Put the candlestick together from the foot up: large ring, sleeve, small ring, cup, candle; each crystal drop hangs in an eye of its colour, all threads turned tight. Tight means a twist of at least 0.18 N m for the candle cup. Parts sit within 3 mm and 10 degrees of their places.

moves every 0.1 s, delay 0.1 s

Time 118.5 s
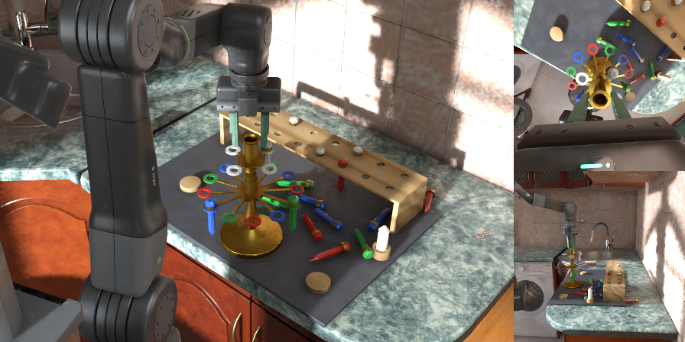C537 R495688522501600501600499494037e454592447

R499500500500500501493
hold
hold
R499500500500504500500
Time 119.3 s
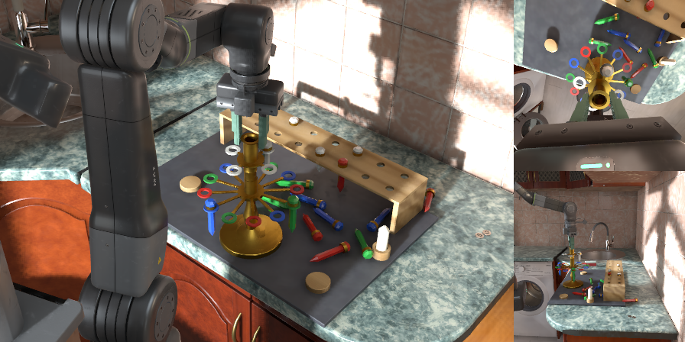C537 R495688522500600501588500453036e454592447

R499500499500553500500
R499500499500553500500
R499500499500553501500
R499500499500553501500
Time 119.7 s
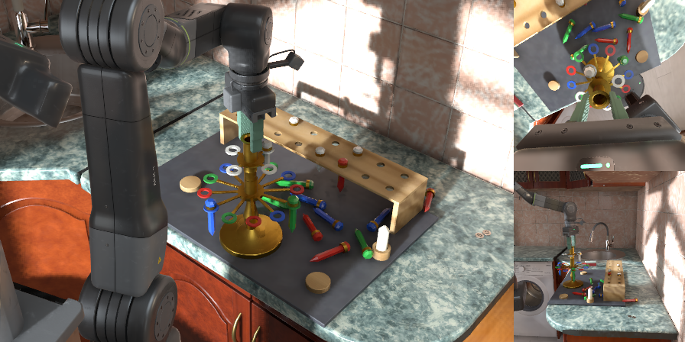C537 R495688522500600500529500404036e454592447

R499500499500552500500
R499500499500552500500
R499499499500553500500
R499499499500550500500
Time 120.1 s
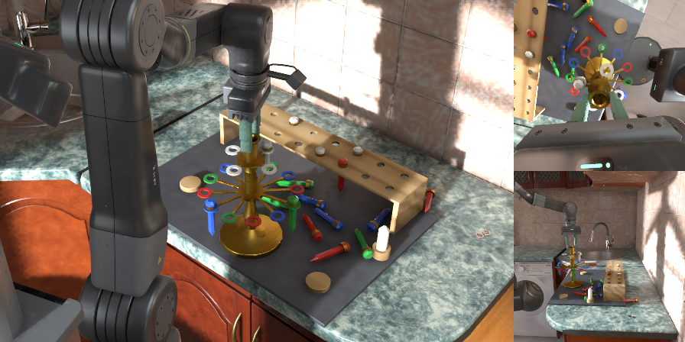C537 R495688522500600500452500412036e454592447

R499499499500532500504
R500500498500512500504
hold
hold
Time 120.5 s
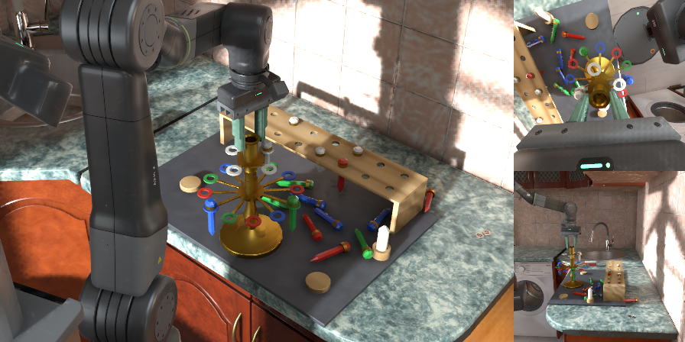C537 R495688522500600500423500436037e455592447

R500500498500500500504
hold
hold
R500500498500500500511
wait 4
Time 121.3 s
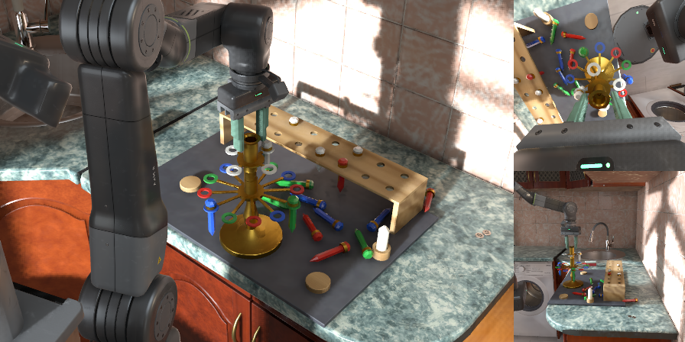C537 R495688522500600500423500436048e455592447

hold
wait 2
R499487500
R502476499500500500489
R514480496
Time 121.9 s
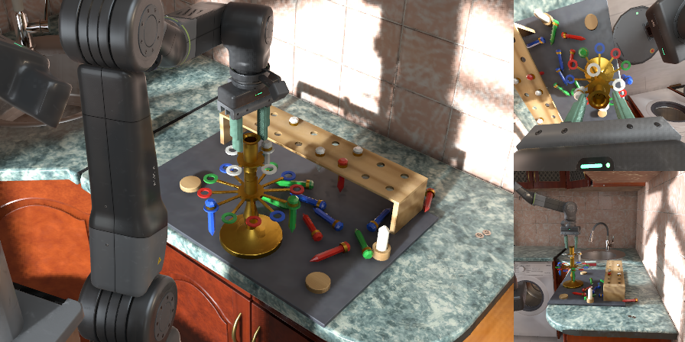C537 R495684522500600500423500436048e454592445

R529491493
R540507492500504500500
R544519491500510500500
R544526492500516500500
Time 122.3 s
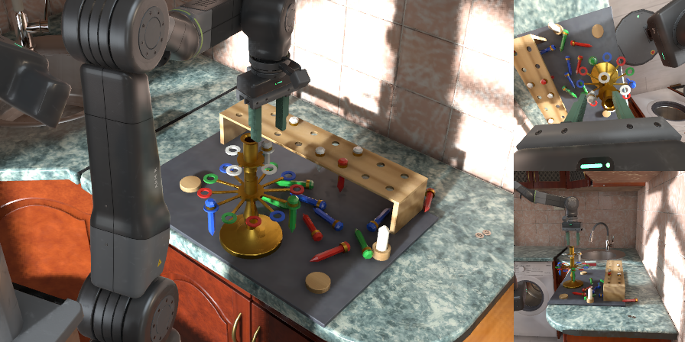C537 R508683519499600500420500440048e459593450

R544528492500520499500
R543529491500523499500
R542529491500525499500
R542530491500527499500
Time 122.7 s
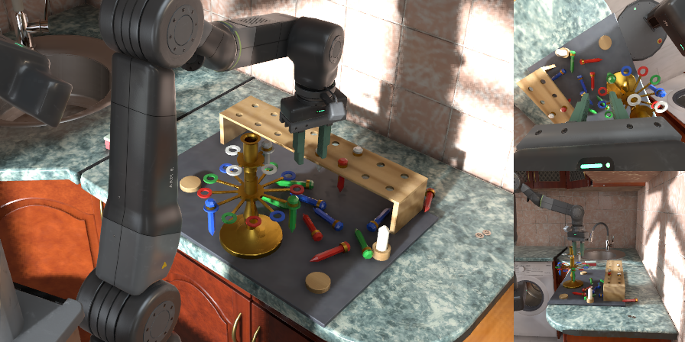C537 R527695516499600501406500467037e469596459

R542530491500527499500
R542529492500527500500
R541529492500527500500
R540530492500526499500
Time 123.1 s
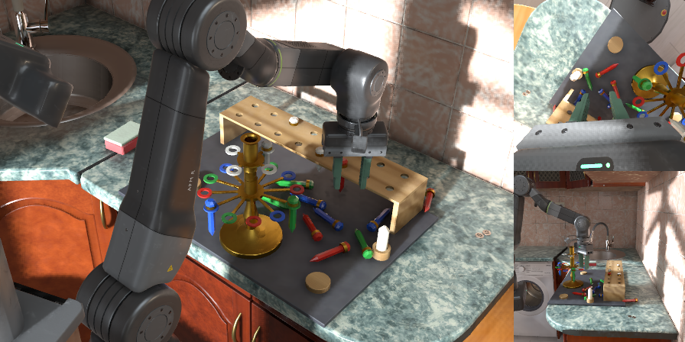C537 R546709512499600500400499508037e484603467

R536529492500524499500
R524527494500516499500
R511523497500508499500
R502513498
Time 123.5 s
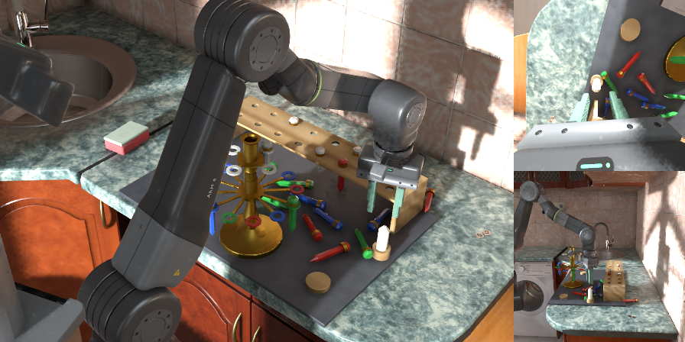C537 R560723510500600500407500537037e494609472

hold
hold
R499499500
hold
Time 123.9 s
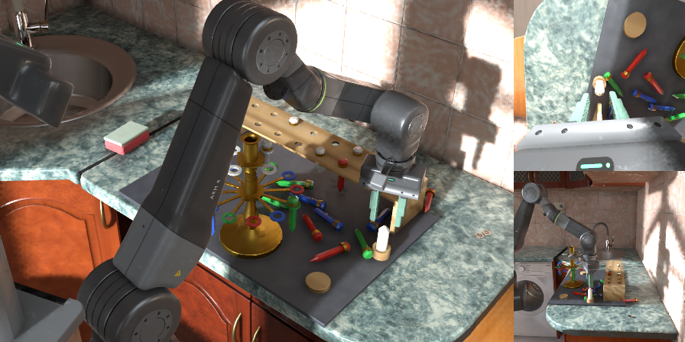C537 R560724509500600500407500538037e495610472

hold
hold
R498498500
hold
hold
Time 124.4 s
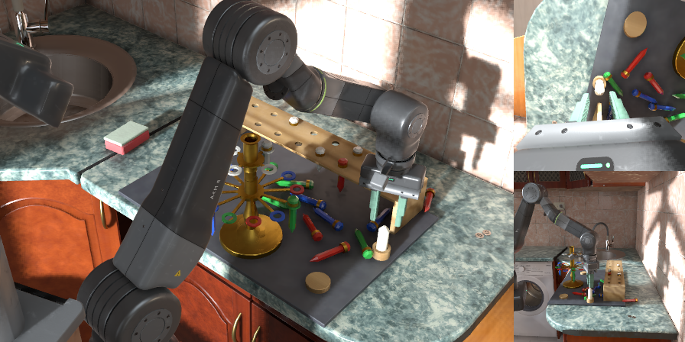C537 R560724510500600500407500538037e495610473

hold
R498510499
R498520498
R498525498500501500500
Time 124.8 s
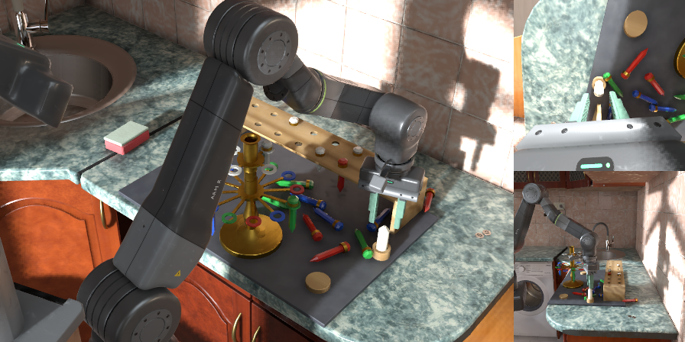C537 R560728509500600500407500538037e496611474

R498523498
R498515499
R499506499
hold
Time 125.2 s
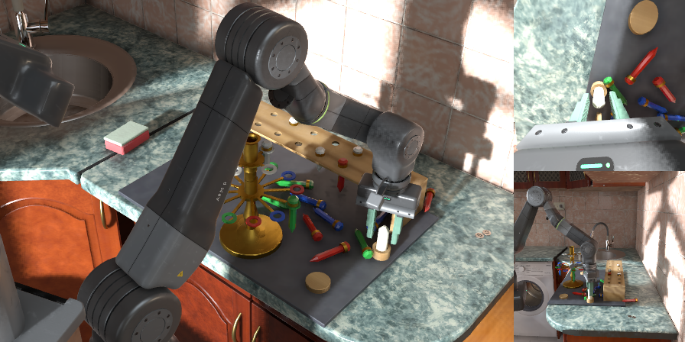C537 R559735509500600500408500538037e499614476

hold
R499499500500500500463
hold
hold
hold
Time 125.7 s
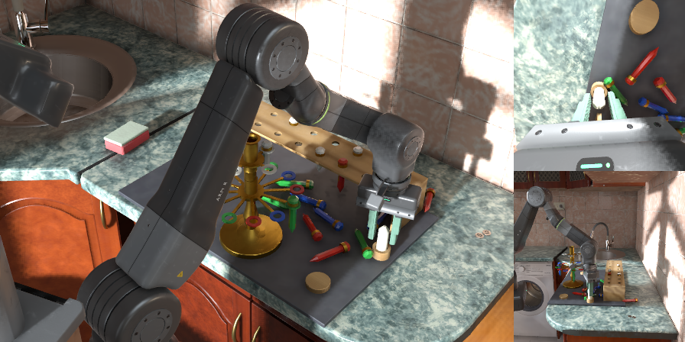C537 R559735509500600500408500538020e499614476

hold
hold
R498497499
R498486499
R497473500
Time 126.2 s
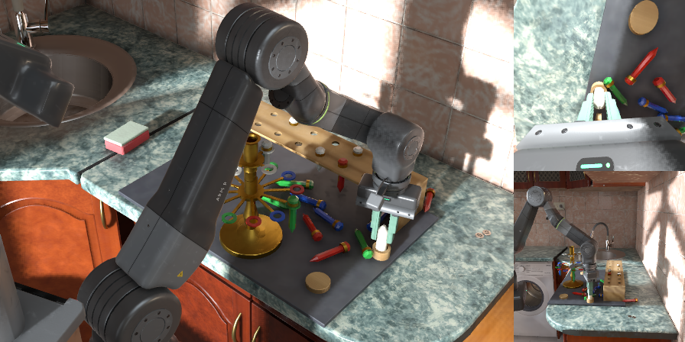C537 R559733509500600500408500538019e498613475

R490462502500498500500
R480458504500495500500
R468459505500493500500
R460462506500491500500
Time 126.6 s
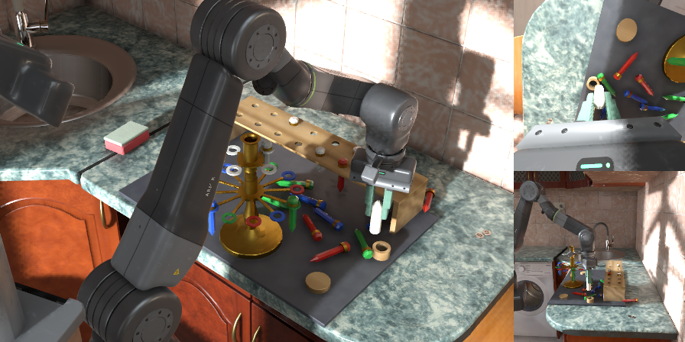C537 R552716511500600500405500532019e487605469

R457463507500490500500
R457463508500490501500
R457464508500490501500
R457464508500490501500
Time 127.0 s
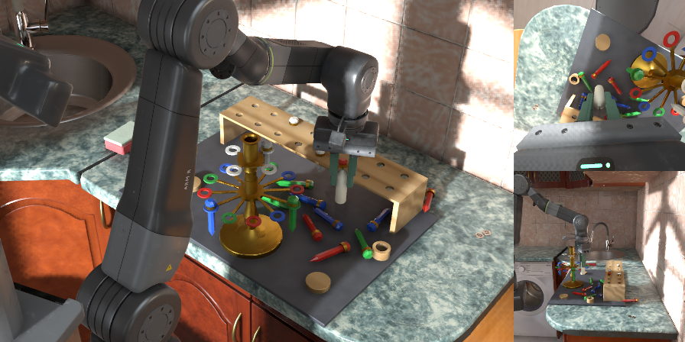C537 R533700514500600500402500518019e472597461

R457463507500490500500
R457463507500491500500
R457464508500491501500
R457464508500490501500
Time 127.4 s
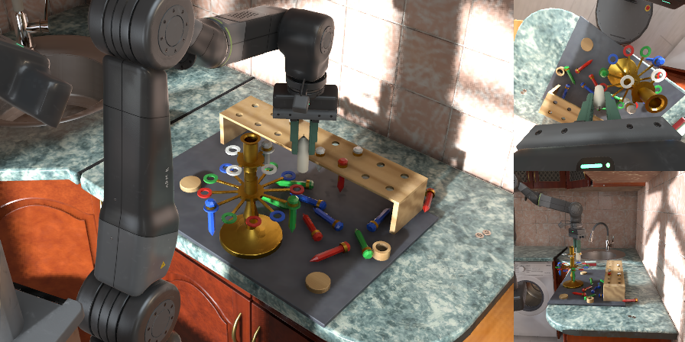C537 R514685518500600500400500503019e460593450

R458464508500490501500
R459467508500491501500
R467479507500492500500
R476492505500494500500
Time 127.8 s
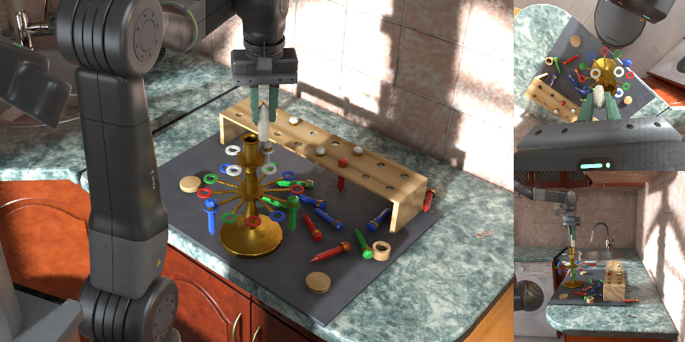C537 R498672521500600500401500489019e454592443

R488499502
hold
hold
hold
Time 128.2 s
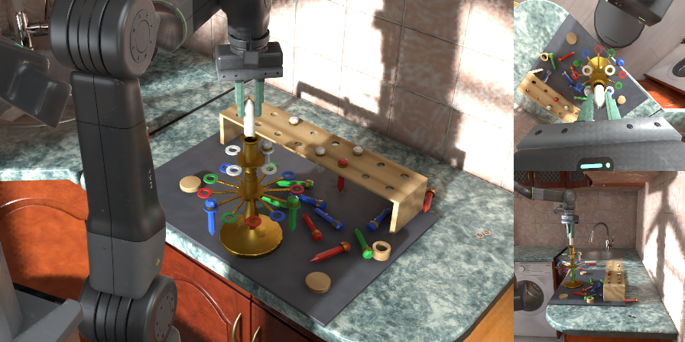C537 R495671522500600500401500487019e453592442

hold
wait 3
R501505499
R501511499499500501500
R501515500
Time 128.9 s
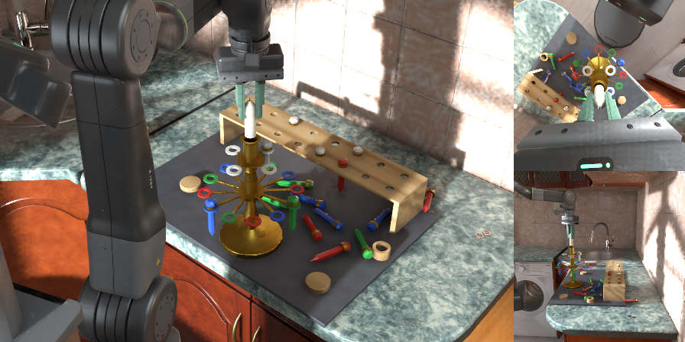C537 R495675522499600499401499487019e453592443

R500515500
R500512499
R500508499501499500512
R500504500
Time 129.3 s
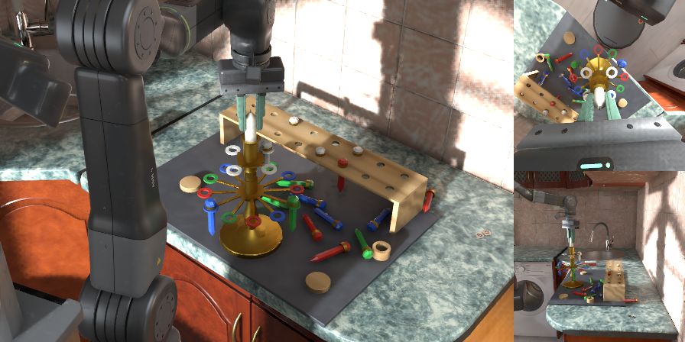C537 R495679522499600500401499487019e454592445

R500501499500500500500
hold
hold
hold
R499488500
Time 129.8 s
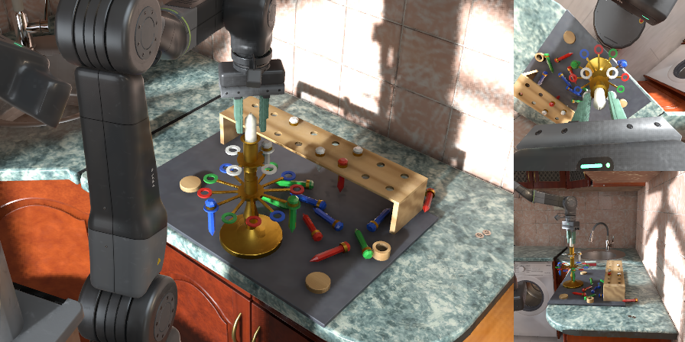C537 R495680522499600500401499487031e454592445

R501476500500499500507
R508469502500495500500
R518471505500490500500
R532485511499481500500
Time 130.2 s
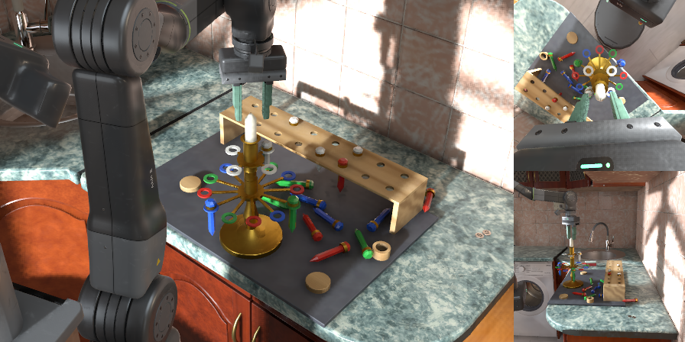C537 R498669523499600500402499481038e454592444

R543500515499473499500
R549507517499470499500
R549508517500470499500
R548510516500470499500
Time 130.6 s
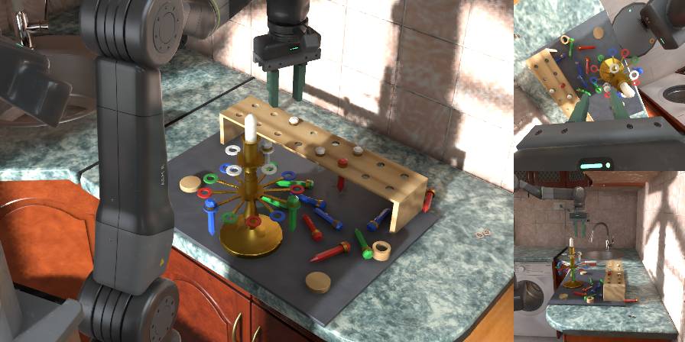C537 R516669529500600498416499445038e464595459

R547512516500469499500
R546516515500468499500
R545520515500468499500
R543524514500468498500
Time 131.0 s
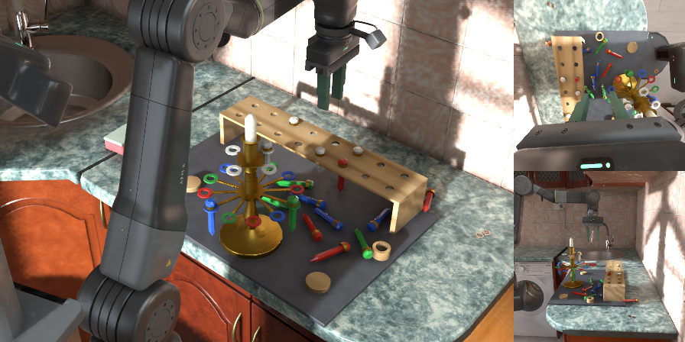C537 R537675536501600498451499413038e476602472

R540528514500468498500
R538530513500468499500
R537532512501468499500
R535535512501469499500
